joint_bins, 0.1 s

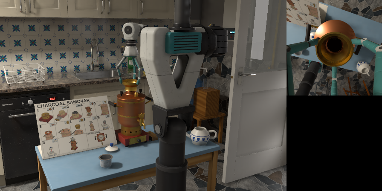R joints 85 37 -76 73 -98 99 -37, 621 -184 369, 1 0 -100, -30 -95 0, 97, tips 0 -55 199, 49 29 199, -45 27 199. Torso joints 479. Base. Camera -770 621 698, 82 -52 -25, -54 -84 1

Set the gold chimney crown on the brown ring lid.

127 128 128 128 128 127 128 120 128 128 128 128 128 128 128 128 128 128 128 128 128
